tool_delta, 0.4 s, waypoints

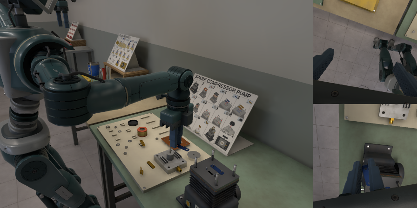R 62 389 592, -1 100 1, 63 0 77, 14. L -516 94 1309, 0 100 0, 60 0 -80, 110. Base. Camera 605, 0 40 92, 100 0 0

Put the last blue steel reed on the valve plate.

R414513492499499533497 L500500500 B500500500
